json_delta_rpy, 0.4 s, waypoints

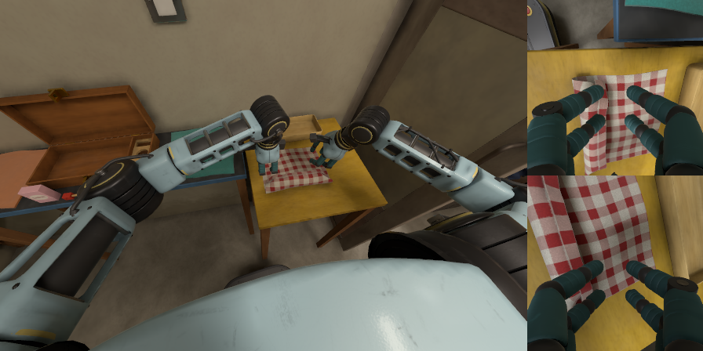R 443 -313 93, 40 13 -91, 87 -37 33, 23, tips 19 -20 132, 19 19 131, -19 20 131, -19 -19 131. L 449 -125 107, 18 -2 -98, 98 -12 19, 23, tips 18 19 131, 19 -19 131, -19 -19 131, -19 19 131. Base. Camera 120 -23 569, 52 -15 -84, -28 -96 0

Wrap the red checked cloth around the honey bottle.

{"right": {"position": {"x": 11.7, "y": 18.0, "z": 5.7}, "rotation": {"roll": 21.9, "pitch": -16.6, "yaw": -21.0}, "thumb": {"thumb_x": 0.0, "thumb_y": 0.6, "thumb_z": -0.8}, "middle": {"middle_x": 0.0, "middle_y": 0.0, "middle_z": -0.8}, "ring": {"ring_x": 0.0, "ring_y": 0.1, "ring_z": 0.0}}, "left": {"position": {"x": -3.1, "y": 88.7, "z": 25.8}, "rotation": {"roll": 0.3, "pitch": 0.4, "yaw": 0.1}, "thumb": {"thumb_x": 0.0, "thumb_y": 0.7, "thumb_z": 0.5}, "index": {"index_x": 0.0, "index_y": -0.4, "index_z": 0.2}, "middle": {"middle_x": 0.0, "middle_y": 0.1, "middle_z": 0.1}, "ring": {"ring_x": 0.0, "ring_y": 0.1, "ring_z": 0.0}}, "base": {"forward": -0.1, "left": -0.1, "turn_left": 0.0}}
